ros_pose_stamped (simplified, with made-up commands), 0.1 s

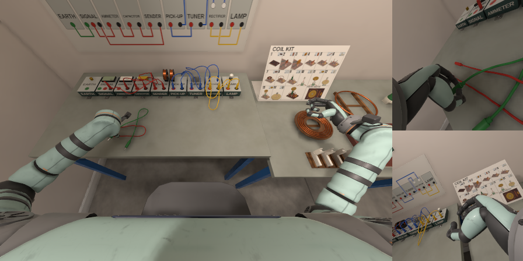R 429 -410 196, 40 85 -34, 91 -42 0, 11, tips 15 23 91, 14 56 91, 5 36 62. L 390 381 37, 1 -1 -100, -34 -94 0, 0, tips 14 -31 89, 16 -47 91, 6 -37 53. Base. Head 0 55. Camera 105 0 577, 50 0 -86, 0 -100 0
right_pose: {position: {x: 0.4292, y: -0.4102, z: 0.1964}, orientation: {x: -0.691, y: -0.439, z: -0.484, w: 0.309}}
right_gripper: {position: 0.0109}
right_thumb: {thumb_x: 0.0148, thumb_y: 0.0228, thumb_z: 0.0906}
right_index: {index_x: 0.0145, index_y: 0.0562, index_z: 0.0914}
right_middle: {middle_x: 0.0054, middle_y: 0.0365, middle_z: 0.0621}
left_pose: {position: {x: 0.3902, y: 0.3811, z: 0.0370}, orientation: {x: 0.985, y: -0.170, z: 0.006, w: 0.002}}
left_gripper: {position: 0.0000}
left_thumb: {thumb_x: 0.0143, thumb_y: -0.0308, thumb_z: 0.0887}
left_index: {index_x: 0.0157, index_y: -0.0474, index_z: 0.0914}
left_middle: {middle_x: 0.0055, middle_y: -0.0374, middle_z: 0.0532}
base: {forward: 0.0000, left: 0.0000, turn_left: 0.000}
head: {pan: 0.001, tilt: 0.962}

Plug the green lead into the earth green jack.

right_pose: {position: {x: 0.4291, y: -0.4103, z: 0.1963}, orientation: {x: -0.691, y: -0.439, z: -0.484, w: 0.309}}
right_gripper: {position: 0.0111}
right_thumb: {thumb_x: 0.0147, thumb_y: 0.0227, thumb_z: 0.0906}
right_index: {index_x: 0.0141, index_y: 0.0562, index_z: 0.0920}
right_middle: {middle_x: 0.0054, middle_y: 0.0367, middle_z: 0.0614}
left_pose: {position: {x: 0.4018, y: 0.3745, z: 0.0779}, orientation: {x: 0.981, y: -0.193, z: 0.034, w: 0.008}}
left_thumb: {thumb_x: 0.0173, thumb_y: -0.0488, thumb_z: 0.0785}
left_index: {index_x: 0.0197, index_y: -0.0284, index_z: 0.0764}
left_middle: {middle_x: 0.0055, middle_y: -0.0373, middle_z: 0.0532}
base: {forward: 0.0000, left: -0.0001, turn_left: 0.000}
head: {pan: 0.000, tilt: 0.960}
